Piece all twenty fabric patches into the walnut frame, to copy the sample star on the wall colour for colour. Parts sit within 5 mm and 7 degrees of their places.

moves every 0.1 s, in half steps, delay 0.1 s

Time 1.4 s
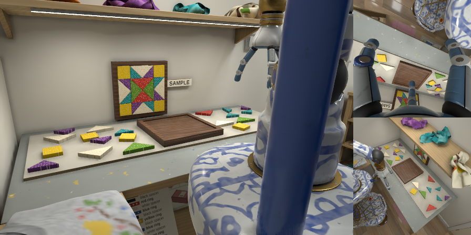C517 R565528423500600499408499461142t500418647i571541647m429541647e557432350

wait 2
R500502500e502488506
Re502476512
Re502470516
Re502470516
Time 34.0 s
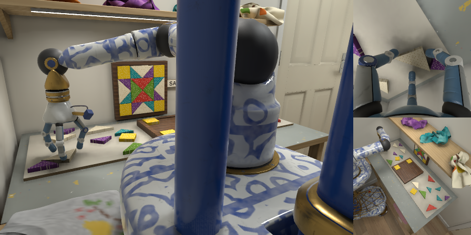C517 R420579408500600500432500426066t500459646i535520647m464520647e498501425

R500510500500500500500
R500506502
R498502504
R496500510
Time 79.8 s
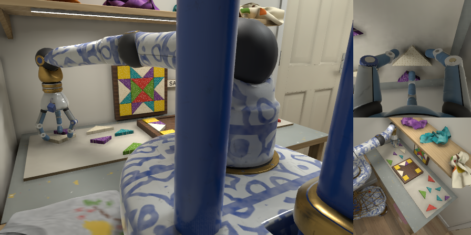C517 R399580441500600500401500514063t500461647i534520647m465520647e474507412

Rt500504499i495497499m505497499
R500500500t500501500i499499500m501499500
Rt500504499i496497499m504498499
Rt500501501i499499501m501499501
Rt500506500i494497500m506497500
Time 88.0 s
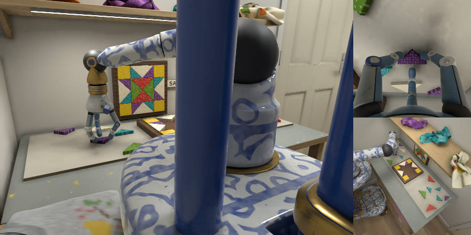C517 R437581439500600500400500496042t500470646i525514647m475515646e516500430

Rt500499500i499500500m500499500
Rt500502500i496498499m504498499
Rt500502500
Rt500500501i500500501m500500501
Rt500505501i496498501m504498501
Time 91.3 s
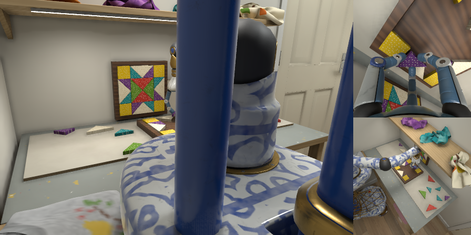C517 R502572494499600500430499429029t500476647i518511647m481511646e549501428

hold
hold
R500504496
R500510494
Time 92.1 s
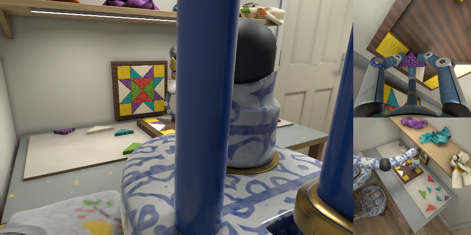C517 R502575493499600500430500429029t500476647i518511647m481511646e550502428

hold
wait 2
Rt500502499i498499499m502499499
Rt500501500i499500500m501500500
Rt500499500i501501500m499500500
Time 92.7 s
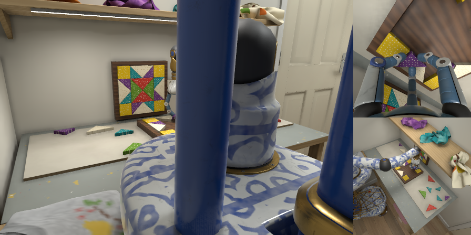C517 R502575494499600500430500429029t500476647i518511647m480511646e550502428

Rt500498500i502501500m499501500
Rt500497500i502501500m498501500
Rt500497500i503501500m497501500
Ri504502500
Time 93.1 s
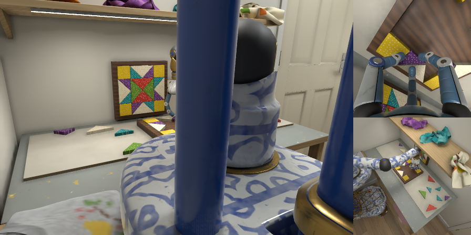C517 R502575494499600500430500429034t500474647i520512647m479513647e550502428

Rm498501500
Ri502501500
hold
R494494498500506500500
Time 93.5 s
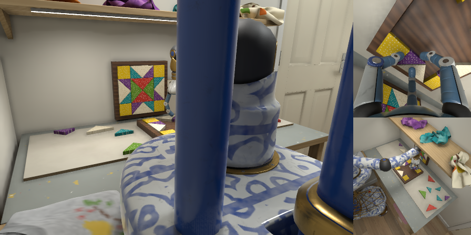C517 R502575494499600500430500429039t500472647i524514647m476513647e550502428

R482484490500516500500
R468482479500530500500e496496502
R457490473498544500500
R445498467498556500500
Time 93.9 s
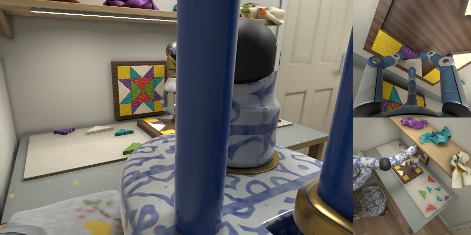C517 R497572491499600500419500441039t500472647i524514647m476514647e549501428

R435500461500564500500
R431498456500568502500
R433500459500570502500e474492505
R433500459500570500500e470496505
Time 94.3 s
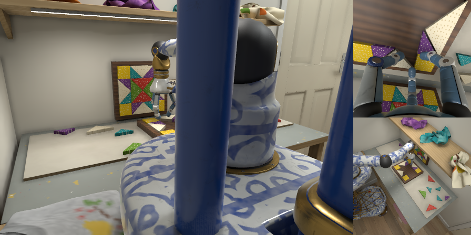C517 R483572482499600500401499487039t500472647i524514647m476514647e545498429

R431500458498570500500e468498503
R431498458498568502500e462494505
R431500458500568502500e462490503
R433500459500570502500e460492503
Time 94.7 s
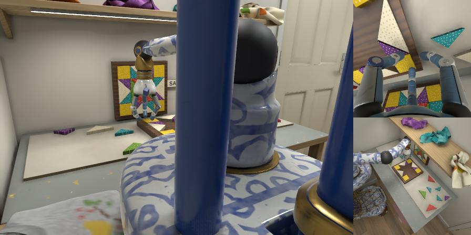C517 R468572473500600500408500538039t500472647i524514647m476514647e537497430

R433500457500570502500e460492501
R439500461500564500500e456494501
R447502467500554500500e462498499
R460504477500540502500
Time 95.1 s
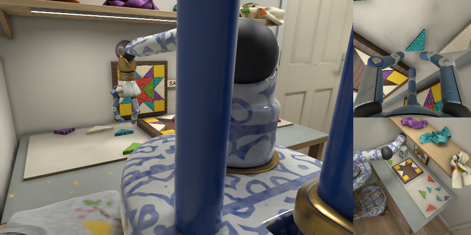C517 R454572464500600500437500578039t500472647i524514647m476514647e528495430

R478506486500524502500
R490506494
R496504498498504500500
hold
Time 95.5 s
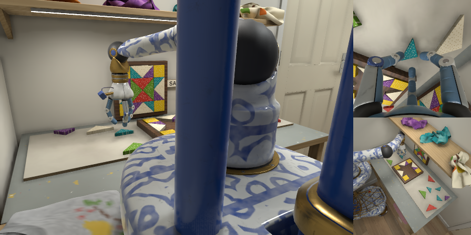C517 R450574461499600500450500587039t500472647i524514647m476514647e524495430

R502500500500500500500
hold
R500500500
hold
R500512500
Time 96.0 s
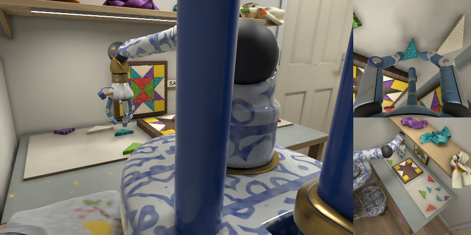C517 R450574461500600500450500587039t500472647i524514647m476514647e523495430

R502530500500498500500
R504538500
R502532500
R502520498
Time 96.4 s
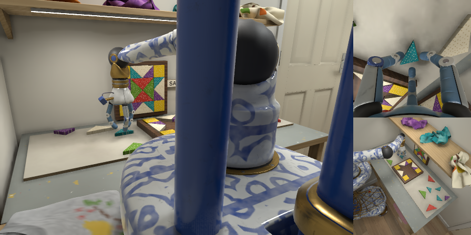C517 R450579461500600499450500586039t500472647i524514647m476514647e523498431

R500508500
hold
hold
hold
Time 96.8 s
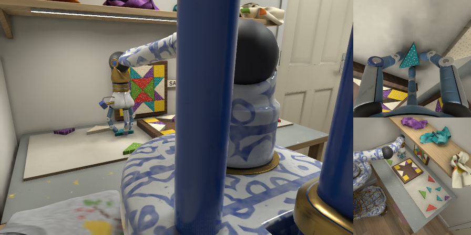C517 R450582461500600500450500586039t500472647i524514647m476514647e523499431

Rt500506500i495497500m505497500
Rt500512500i490494500m510494500
Rt500503499i496497499m504498499
Rt500502498i496497498m504498498
R500492500t500502498i496497497e504502500
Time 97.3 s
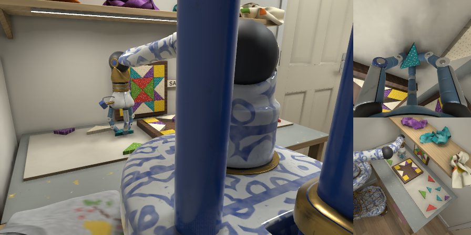C517 R450582461500600500450500586030t500477647i520512647m481511647e523499431

R500474500i496498498e504494500
R512460500500504500500m502499499e516480498
R532452501500510500500e534468497
R558458501500518500500e556470495
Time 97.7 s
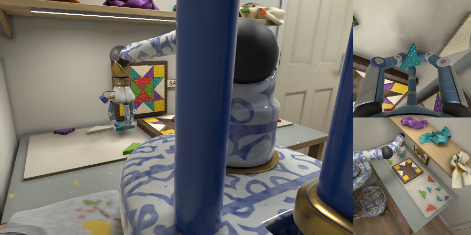C517 R452576461499600500452500588029t500477646i519512646m481511646e525497431

R582474504500526500500
R602488506498532500500
R618496507498538500500e596480480
R626500507498540500500e599486474
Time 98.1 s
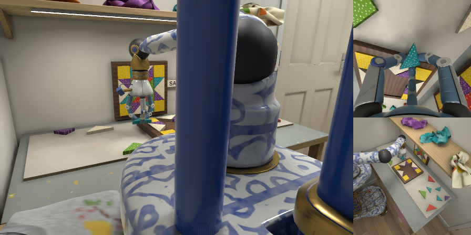C517 R471571463499600500471499596029t500477646i519512646m480511646e540491428

R626500507498540500500e597486466
R626500507500540498500e589486462
R628500507500540498500e585486456
R616500505498538500500i498497499m503498499e573490458
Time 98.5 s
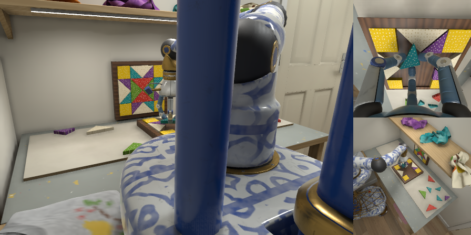C517 R498571464499600501501499600029t500477646i519512646m480511646e562487421

R598502504498532500500e557492463
R570504504498524498500e537496475
R542506503500514498500
R520506500500506498500
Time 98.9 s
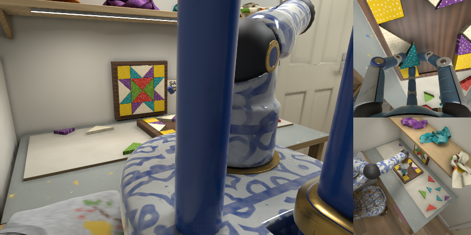C517 R517571465499600500523500597029t500477646i520511646m481511646e575485413

R506504500
R500502500
hold
R500500500
hold
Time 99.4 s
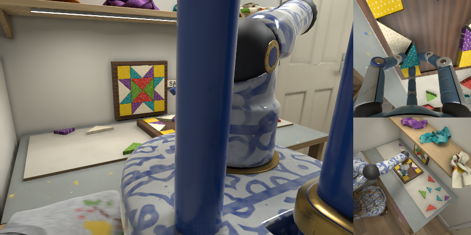C517 R519572465500600500524500597029t500477646i520511646m481511646e576486412

hold
R500504498500504500500
R502510496500508500500
R502512498
R502510500
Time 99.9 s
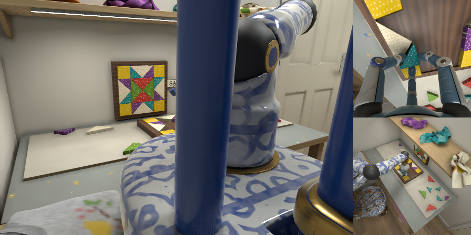C517 R519573465500600500527500596029t500477646i520511646m481511646e576486412

R500506500
R502502500
hold
hold
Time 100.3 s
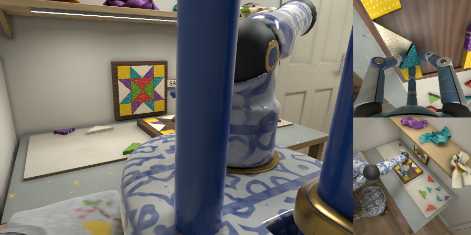C517 R519575465500600500528500596029t500477646i520511646m481511646e577486412

hold
Rt500501499i498499499m501499499
Rt500501500i499500500m501500500
Rt500499500i501500500m499501500
Rt500498500i502501500m498501500
Rt500497500i502501500m498501500
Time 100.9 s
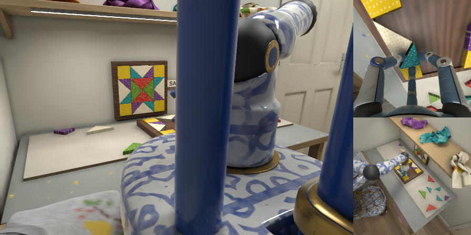C517 R520575465500600500528500596031t500476647i520512647m480511646e577486412

Rt500497500i503501500m497501500
Ri502501500m497502500
Ri502501500
R500492500i501501500
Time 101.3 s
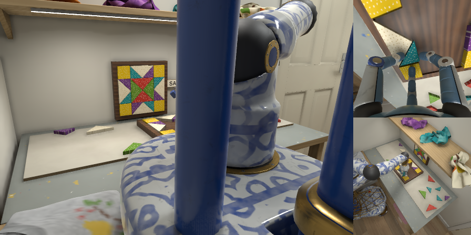C517 R520575465500600500528500596037t500473647i523513647m477513646e577486412

R500478500
R488476498500496502500
R466488497500486502500e488504510
R440498499500474502500e471510523
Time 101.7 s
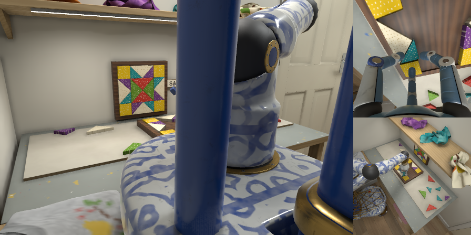C517 R519572464499600500527500596039t500473647i524514647m476514646e576484412

R416500498502464502500e459512531
R396498496504456502500e445512537
R384500493504450502500e435514539
R376500493506446504500e427516538
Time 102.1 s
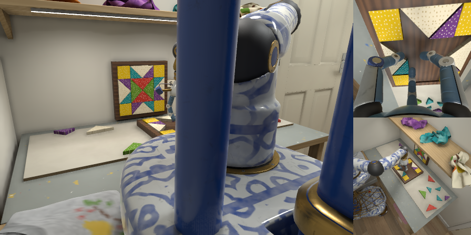C517 R502571464498600501501499600039t500473647i524514647m476514646e567487418

R374500493506446504500e419516536
R374498493508446504500e415516532
R374500493508446504500e409518528
R374500493508446502500e405518522
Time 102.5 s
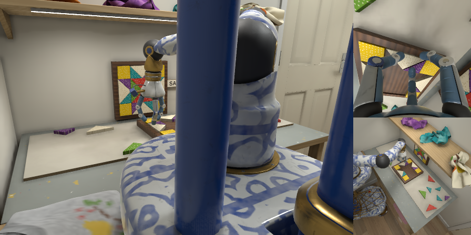C517 R474571463495600504461494592039t500473647i524514647m476514646e550490427

R374500495508446502500e400518516
R374500495510446502500e402518508
R374498493510446502500e396520502
R376498493510446502500e394518494
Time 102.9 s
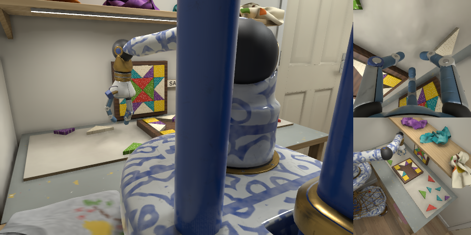C517 R446571461491599506427489568039t500473647i524514647m476514646e527495430

R376500495512446502500e392520486
R374498495512446500500e387520473
R374498493512448500500e381524463
R384500495514452500500e389522454
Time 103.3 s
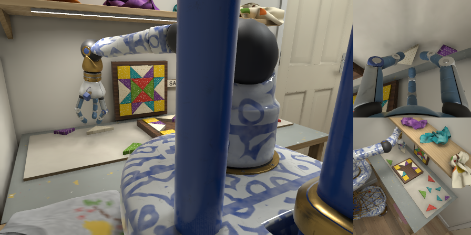C517 R419571460488599508406486532039t500473647i524514647m476514646e502499427

R402504498512458500500e399526448
R430506498510470500500
R458508499506482502500
R482506502504492502500
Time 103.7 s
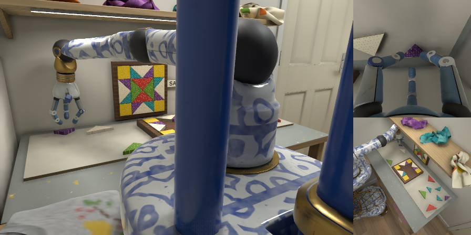C517 R397572459486598511401486500039t500473647i524514647m476514646e479505416

R494504504
hold
hold
hold
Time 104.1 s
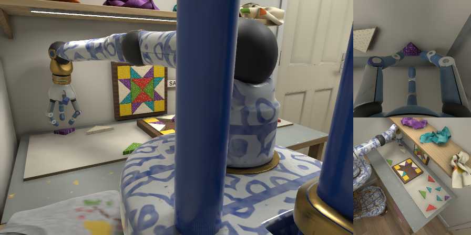C517 R395573459485598512401485496039t500473647i524514647m476514646e476506414

R500500500
R500502500
R502512500
R502522500
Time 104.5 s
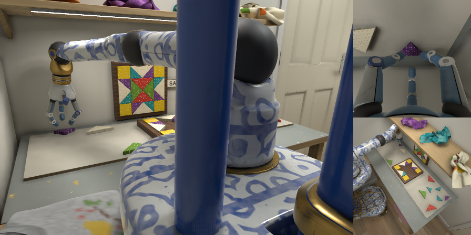C517 R395574459484598512401485497039t500473647i524514647m476514646e476506414

R502528500
R502528498
R500526498
R500520500
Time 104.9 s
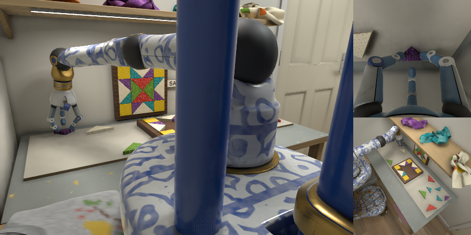C517 R395579459484598512401485497039t500473647i524514647m476514646e477509414

R502510498500500498500
R506502496498500498500
R510500492496500496500
R514500488494500494500
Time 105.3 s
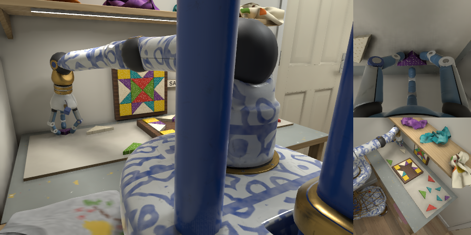C517 R395582458485598511401486497039t500473646i524514647m476514646e476510414

R516500486492500492500
R518500484492500490500
R518500482492500490500
R520500482490500490500
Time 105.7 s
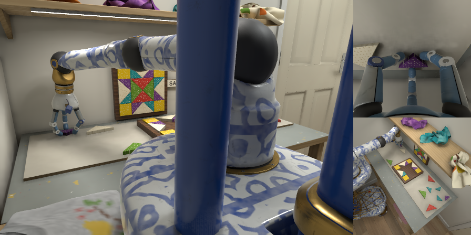C517 R399582455491599506400491497039t500473646i524514647m476514646e476510414

R520500482490500490500
R520500482492500490500
R520500482494500494500m501499501
R520502482
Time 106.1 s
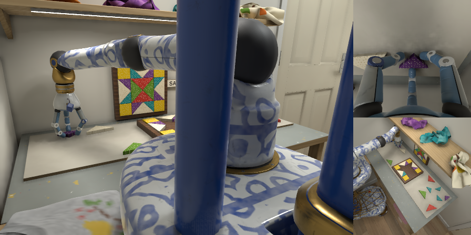C517 R403582451498600501400498497039t500473646i524514647m476514646e476509414

R512502490498500498500
R502502498
hold
R498500500
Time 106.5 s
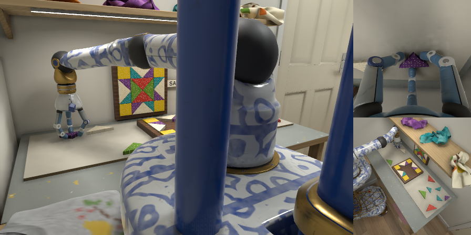C517 R406582449500600499400500498039t500473647i524514647m476514647e480508416

hold
hold
R496498502500494500500
R494498502500488500500
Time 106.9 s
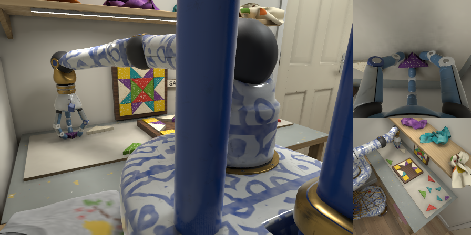C517 R406582449500600499400500497039t500473647i524514647m477514647e479508416

hold
hold
hold
Rt500505500i495497500m505497500
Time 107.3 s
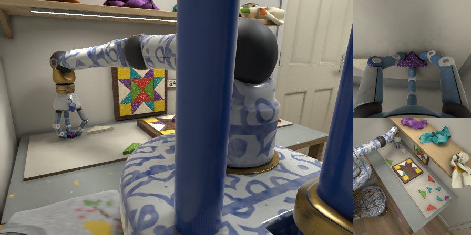C517 R405582450500600499400500492039t500473647i524514647m477514647e478509415

Rt500511500i490494500
Rm506497499
Rt500500499i499500500
Rt500502498i495497497m507496497
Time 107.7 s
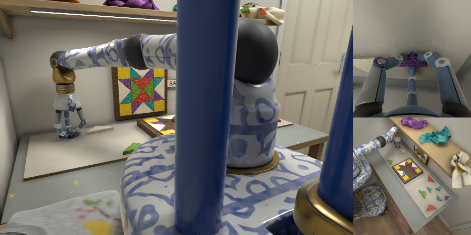C517 R405582450500600499400500492029t500479648i519511648m480512648e478509415

Rt500503498
R500490500m505497498
R498474500i495498498e502492504
R508460500502506500500e520482512
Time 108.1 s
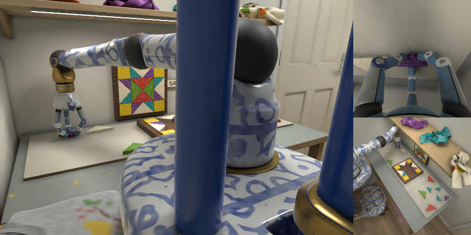C517 R405580450500600499400500492029t500478647i519511647m480511647e478508415

R526452503502518500500
R546458505500532500500
R566474503498546500500
R582488506498556500500e593478542
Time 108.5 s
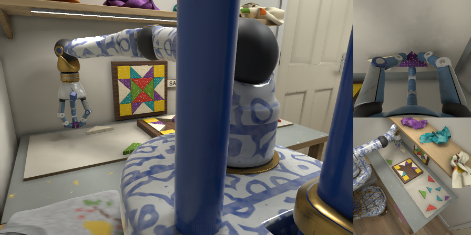C517 R412572450500600500400499510029t500478647i519511647m480511647e486502420

R594494506498566500500e601484538
R600500506498570500500
R600500506498570500500
R602500506498572500500
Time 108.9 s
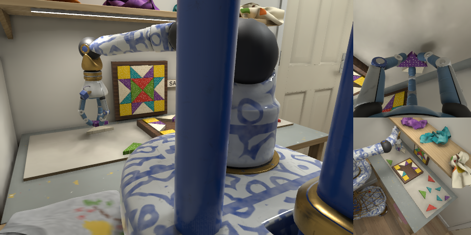C517 R432571452499600501417499556029t500478647i519511647m480511647e507497428

R600500506498572500500e594482508
R600500506496572500500e592486502
R600500506496572500500e588482496
R602500504498570498500e586480490
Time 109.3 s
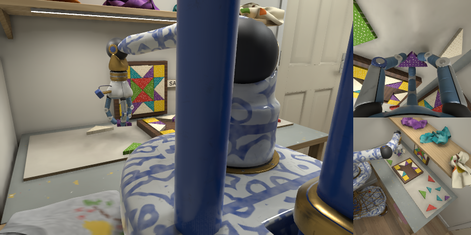C517 R454571453499600501458499591029t500478647i519511647m480511647e528492430

R600500506498570498500e582478484
R600500506498572500500e578478480
R600500506498572500500e579480476
R600500506498570500500e575480472
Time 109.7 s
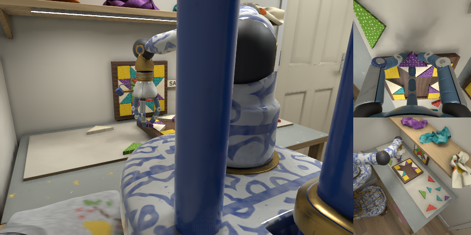C517 R475571454499600500511500599029t500478647i519511647m480511647e547488426

R600500506498570500500e571480468
R590500506500564498500e561482467
R576502504500554498500e549486471
R556504503498540500500
